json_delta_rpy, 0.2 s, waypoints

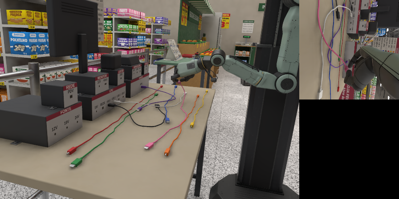R 69 -528 98, -64 -48 -60, 57 -82 6, 2, tips 22 41 129, 25 70 131, 8 54 75, -14 52 67. Base. Camera 1423 -267 341, -92 -29 -25, -31 95 4

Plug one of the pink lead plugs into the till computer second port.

{"arm": {"position": {"x": 43.1, "y": -18.0, "z": 3.5}, "rotation": {"roll": -0.5, "pitch": 0.0, "yaw": 9.0}, "grip": 0.00, "thumb": {"thumb_x": 3.0, "thumb_y": 21.6, "thumb_z": -12.3}, "index": {"index_x": 3.4, "index_y": -21.2, "index_z": -13.5}, "middle": {"middle_x": 0.0, "middle_y": -0.6, "middle_z": -0.7}, "ring": {"ring_x": 0.0, "ring_y": -0.6, "ring_z": -0.3}}, "base": {"forward": -0.1, "left": 0.0, "turn_left": 0.0}}
